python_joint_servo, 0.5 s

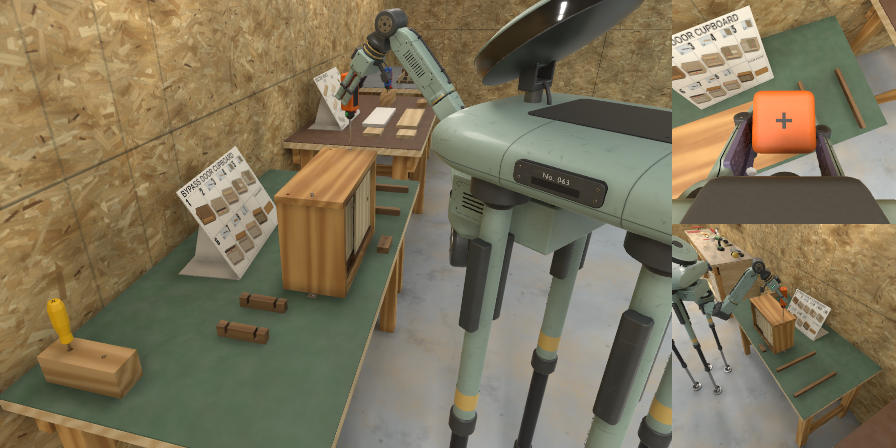R joints 47 107 -43 64 83 -104 2, 844 -126 458, 54 18 -82, 32 -95 0, 41. Torso joints 605. Base. Camera -295 719 731, 74 -51 -45, -58 -82 -2
arm.servo_j([0.818, 1.860, -0.759, 1.118, 1.457, -1.808, 0.042])
arm.gripper.move(0.041)
torso.move(0.605)
base.move(0.000, 0.000, 0.000)

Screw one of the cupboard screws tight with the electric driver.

arm.servo_j([0.829, 1.832, -0.754, 1.157, 1.456, -1.804, 0.061])
arm.gripper.move(0.020)
